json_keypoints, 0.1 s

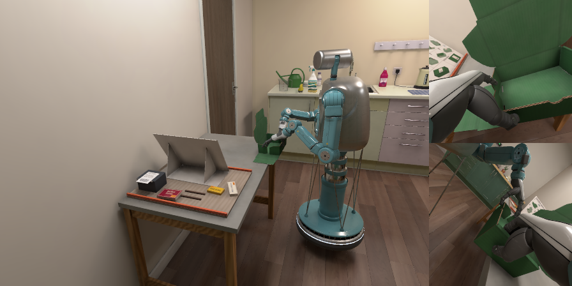R 398 -110 43, 11 23 -97, 8 97 24, 4, tips 16 39 123, 22 58 125, 4 59 124. L 395 102 63, 7 -33 -94, -97 -23 1, 96, tips 23 -9 124, 18 -115 120, 5 -142 112. Base. Camera 131 1803 771, 37 -86 -37, -93 -37 -6
{"right": {"points": [384.5, -138.4, 158.5, 396.8, -122.1, 39.6, 398.6, -98.5, 45.5], "thumb": [15.9, 39.1, 122.8], "index": [21.7, 57.9, 124.7], "middle": [4.4, 59.1, 124.4]}, "left": {"points": [387.0, 141.5, 176.3, 338.5, 88.6, 64.0, 451.4, 115.0, 62.7], "thumb": [23.0, -8.7, 124.1], "index": [17.9, -114.9, 119.8], "middle": [4.7, -141.5, 112.2]}, "base": [0.0, 0.0, 0.000]}

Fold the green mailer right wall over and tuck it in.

{"right": {"points": [384.4, -138.6, 158.6, 397.0, -120.1, 40.2, 398.5, -100.5, 45.2], "thumb": [17.4, 52.0, 117.8], "index": [20.7, 47.0, 120.5], "middle": [4.6, 52.5, 121.3]}, "left": {"points": [385.9, 141.6, 185.5, 337.5, 88.7, 73.1, 450.5, 115.1, 71.9], "thumb": [22.9, -8.9, 124.1], "index": [17.8, -114.7, 119.9], "middle": [4.3, -142.7, 111.4]}, "base": [0.1, 0.0, 0.000]}
